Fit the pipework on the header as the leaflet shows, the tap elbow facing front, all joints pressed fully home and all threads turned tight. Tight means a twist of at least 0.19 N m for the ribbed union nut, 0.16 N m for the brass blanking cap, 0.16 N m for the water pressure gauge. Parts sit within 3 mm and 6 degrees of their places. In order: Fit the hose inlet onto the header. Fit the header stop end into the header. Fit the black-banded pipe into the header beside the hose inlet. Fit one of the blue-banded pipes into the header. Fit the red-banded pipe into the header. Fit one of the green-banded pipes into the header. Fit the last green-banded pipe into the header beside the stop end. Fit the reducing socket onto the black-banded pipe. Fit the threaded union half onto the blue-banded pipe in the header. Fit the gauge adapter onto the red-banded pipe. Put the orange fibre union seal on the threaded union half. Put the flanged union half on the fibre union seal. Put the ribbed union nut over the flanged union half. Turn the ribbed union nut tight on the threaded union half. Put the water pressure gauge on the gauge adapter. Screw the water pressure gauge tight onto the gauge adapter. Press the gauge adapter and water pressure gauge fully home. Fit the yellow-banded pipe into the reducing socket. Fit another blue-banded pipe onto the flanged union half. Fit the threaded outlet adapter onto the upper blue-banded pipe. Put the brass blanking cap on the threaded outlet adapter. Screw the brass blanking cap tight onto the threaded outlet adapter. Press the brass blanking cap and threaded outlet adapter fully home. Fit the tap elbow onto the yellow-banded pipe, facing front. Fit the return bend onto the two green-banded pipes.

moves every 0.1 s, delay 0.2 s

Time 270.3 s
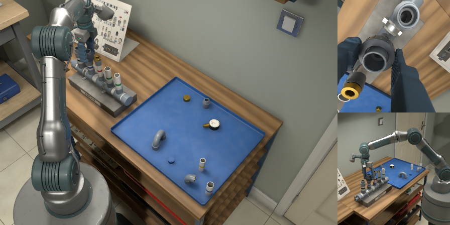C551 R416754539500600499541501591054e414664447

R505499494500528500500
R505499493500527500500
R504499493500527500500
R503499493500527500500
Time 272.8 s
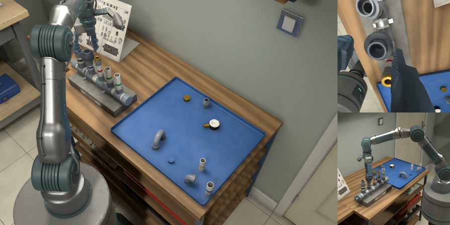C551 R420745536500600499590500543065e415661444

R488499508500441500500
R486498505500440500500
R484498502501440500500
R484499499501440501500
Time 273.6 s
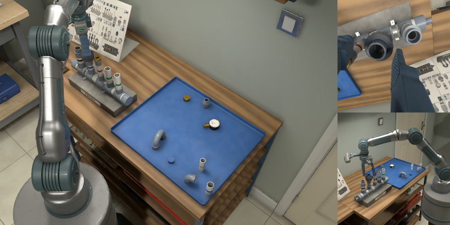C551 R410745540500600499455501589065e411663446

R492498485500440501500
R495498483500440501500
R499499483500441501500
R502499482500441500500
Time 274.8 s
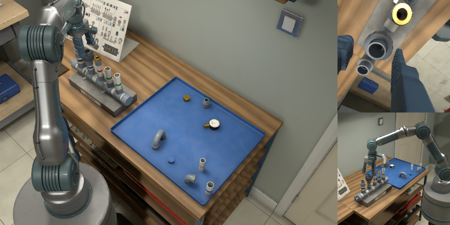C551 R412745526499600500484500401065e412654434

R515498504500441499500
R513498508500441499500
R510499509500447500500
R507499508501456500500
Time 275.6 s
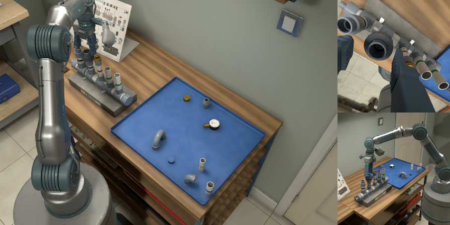C551 R420745531500600499595500468065e415657439

R500518499
R500516498501501500497
R499512498
R499507499
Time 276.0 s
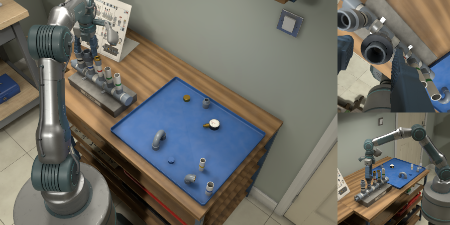C551 R420751531501600499597499475065e415659441

hold
hold
hold
hold
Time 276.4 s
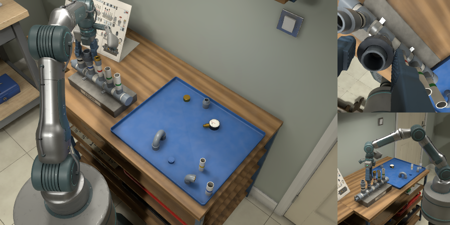C551 R420754531501600500597499475062e415659441

hold
R499498499
R498498499500500500492
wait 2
R500498499
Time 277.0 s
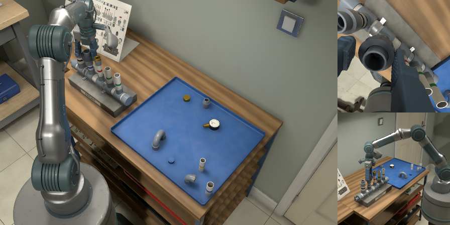C551 R419754531501600499597499475055e415659441

R500498498
R499498497500505500500
R499498495500511500500
R498498494500519500500
R497498493500525500500
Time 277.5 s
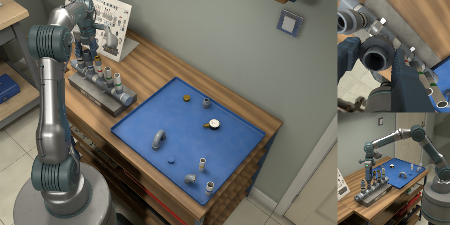C551 R419754531501600499596499471055e415659441

R496498493500527500500
R496499493500528501500
R495499494500528501500
R495499494500528500500
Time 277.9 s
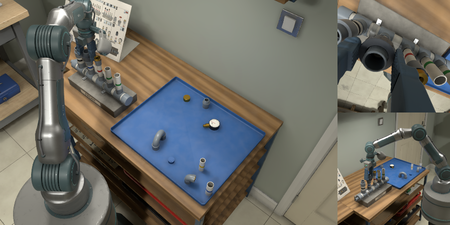C551 R418754529501600499580499441055e414657439

R494498495500527500500
R494498495500527500500
R494499495500527501500
R494499496500528501500
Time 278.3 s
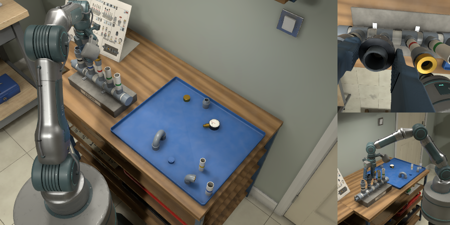C551 R416754527501600499552499414055e413656438

R494499497500528500500
R493499498500528500500
R493499498500527500500
R494499499500527501500
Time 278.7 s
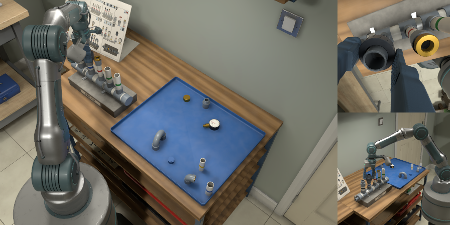C551 R414754526501600499515499401055e412656437

R494499500500527500500
R494498500500528500500
R493498500500528500500
R494498501500528500500
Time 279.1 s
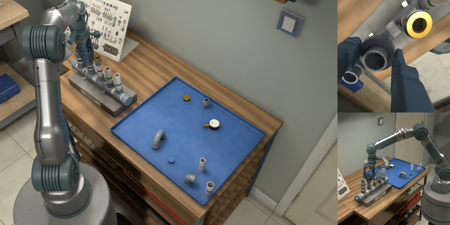C551 R411754527501600499476499403055e411656438

R495499502500527500500
R495499503501527500500
R495499503501528501500
R495498503501528501500
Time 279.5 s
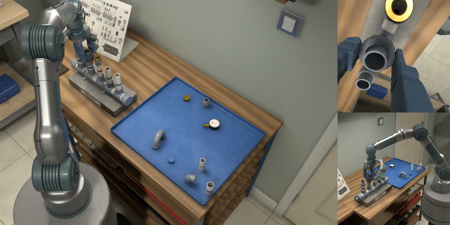C551 R409754528501600498441499419055e410657439

R496499504500528500500
R496499504500527500500
R497499505500527500500
R498498505501527500500
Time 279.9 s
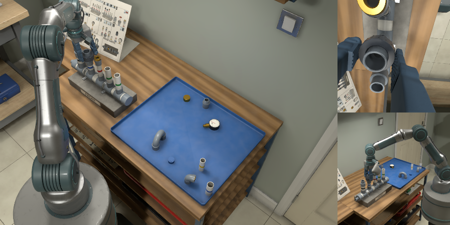C551 R407754530501600499415500448055e410658441

R498498505501528500500
R499498505500528500500
R500498505500528500500
R501499505501527500500
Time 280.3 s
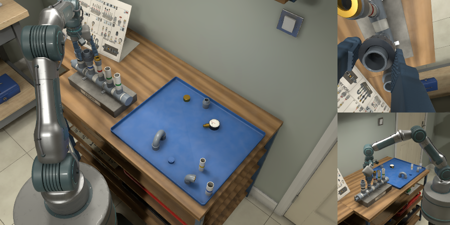C551 R406754532501600499401501484055e409660443

R501499505501527500500
R501498505501528500500
R502499505500528500500
R503499505500527500500
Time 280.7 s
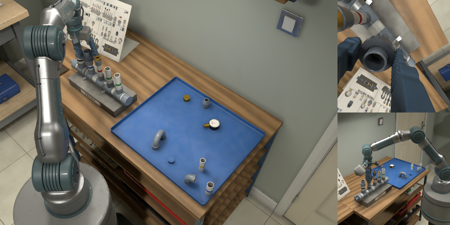C551 R406754535501600499403501523055e410662445

R504499505500527500500
R504498504501528500500
R504498503501528500500
R505499503501528500500
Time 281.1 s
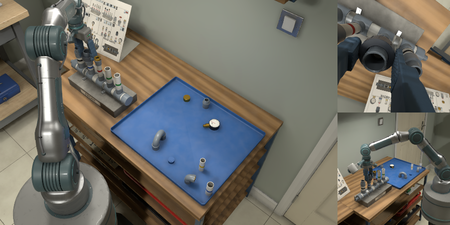C551 R407754537500600498419501558055e410663447

R506499503500527500500
R506499502500527500500
R506499501500527499500
R506498501500528499500
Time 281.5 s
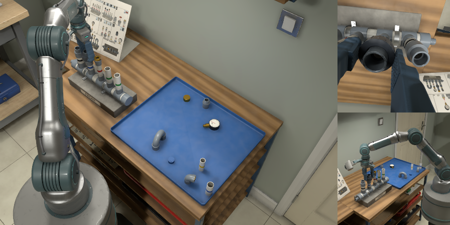C551 R409754539500600499447501585055e411664448

R506498500500528500500
R507498500501528500500
R507499498501527500500
R507499498500527499500
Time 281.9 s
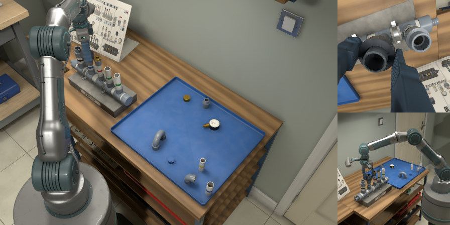C551 R412754540500600499484501599055e412665448

R507499498500528500500
R507499497500528500500
R506498496500528500500
R506498496500527499500
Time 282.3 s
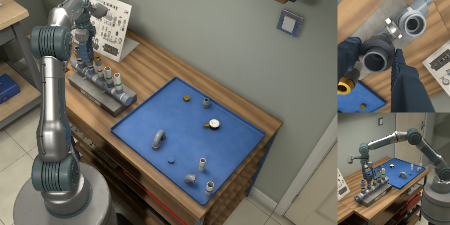C551 R415754540500600499522501597055e413665448

R505498495500527499500
R505499495500527500500
R505499494500528500500
R505499493500528500500
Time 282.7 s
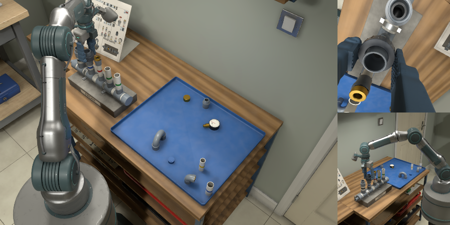C551 R417754539501600500558500582055e414664447

R504498493500528500500
R503498493500527500500
R503499493500527500500
R503499492500527500500
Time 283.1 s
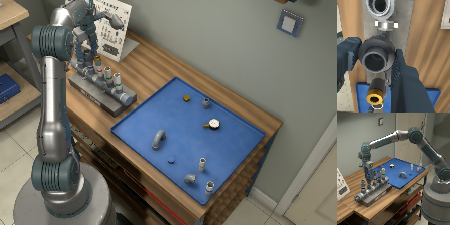C551 R419754537500600500585500553055e415662445

R502499493499522500500
R501499495499516500500
R500498497500509500500
hold
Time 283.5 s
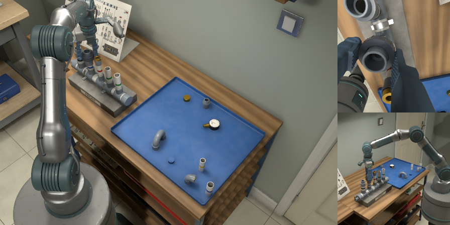C551 R420754534500600499597500522054e415661444

R500498498
hold
hold
R500498499500500500509
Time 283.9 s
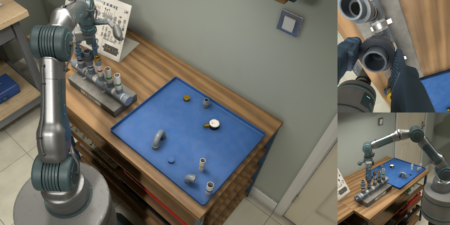C551 R420754534500600499599500517054e415661444

R501495499500500500511
R502488499
R503479499
R502476499
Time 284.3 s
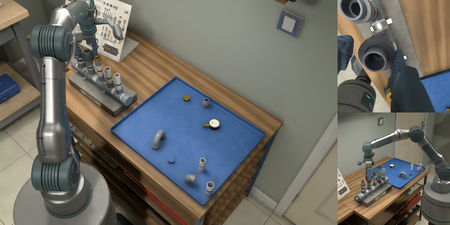C551 R420753534500600499599500517065e415661444

R501478499500498500500
R500487501500492500500
R499494503500483500500
R497499506500473500500
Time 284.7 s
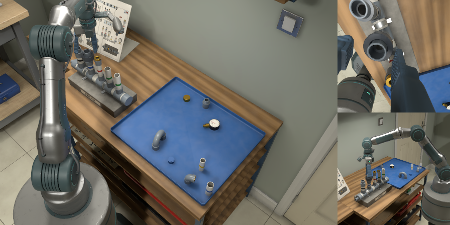C551 R421745535500600500598500521065e415659442

R495499508500463500500
R493498509500453500500
R490498509500445500500
R487499507501441500500
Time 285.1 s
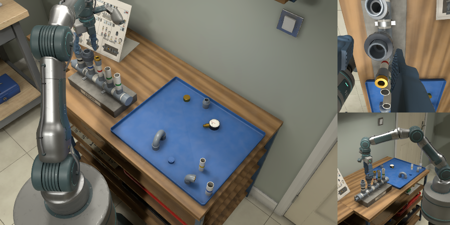C551 R419745538500600499577500564065e415662445

R485499505501440500500
R485498501501440501500
R485498499500441501500
R485498495500441501500
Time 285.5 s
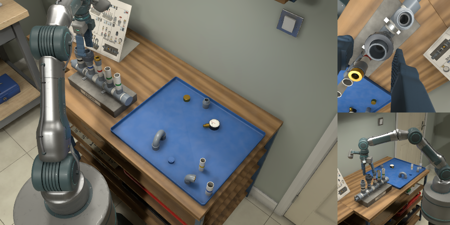C551 R413745541501600499504501600065e412664447

R485499492500440500500
R487499489501440500500
R490499487501440501500
R493498485500441501500
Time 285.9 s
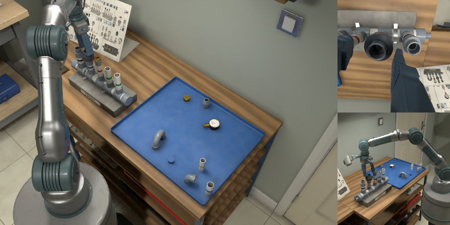C551 R407745539501600499429502570065e410662446

R495498484499441500500
R498498483500441500500
R501498482500440501500
R506498483500440501500
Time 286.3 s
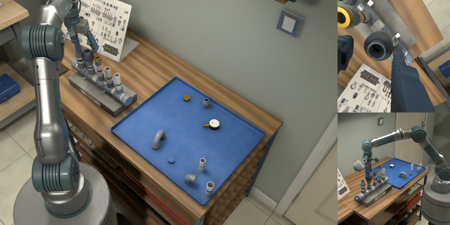C551 R405745533501600499400501495065e409658441

R508498485499440500500
R511499487499441499500
R512499489499441499500
R515498492500440500500
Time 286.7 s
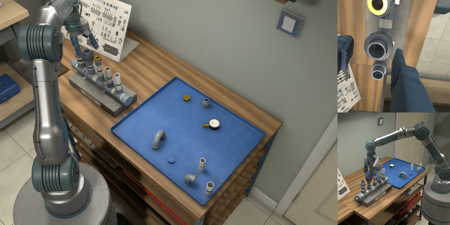C551 R408745527501600499437500422065e410655436

R516498495500440500500
R516499498500440500500
R515499501499440499500
R514499505500441499500
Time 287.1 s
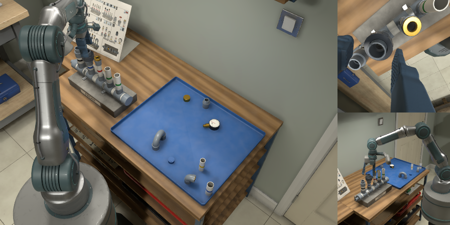C551 R414745526500600500515500401065e413654434

R513499508500442499500
R510498508500448500500
R508498508500456500500
R505499506501466500500
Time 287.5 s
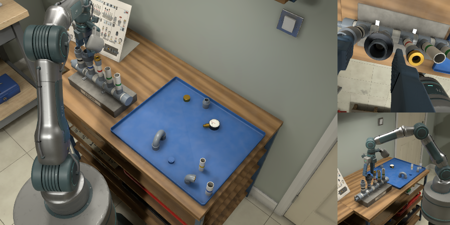C551 R419745529500600499582499442065e415656437

R502500504501476499500
R501506502501487499500
R500513500
R500518499
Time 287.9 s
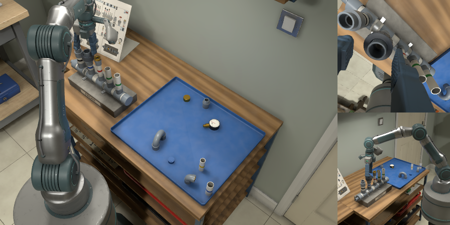C551 R420746531501600499597499475065e415657439

R500516498500501500497
R499512498
R499507499
R499503499
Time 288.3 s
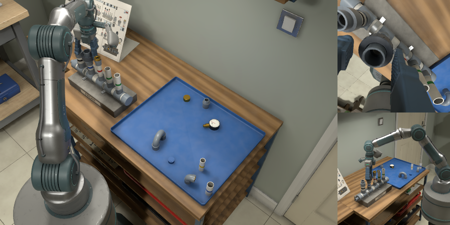C551 R420752531501600499597499476065e415659441

hold
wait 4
R499497499
R498497499500500500492
R498497499
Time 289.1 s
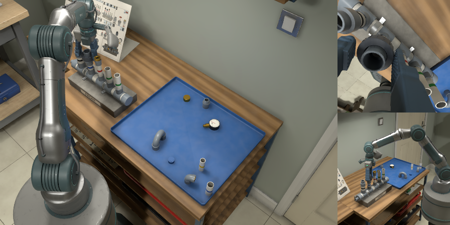C551 R420754531501600499597499475062e415659442

hold
hold
hold
R500498497501505500500
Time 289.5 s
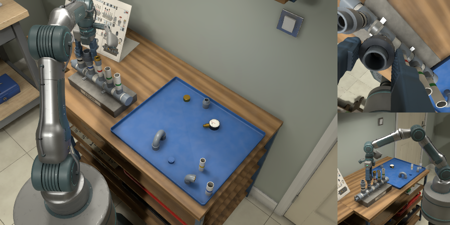C551 R419754531501600499597499475055e415659442

R499498495501511500500
R498498494500519500500
R497498493500525500500
R497499493500528500500
R496499493500528501500
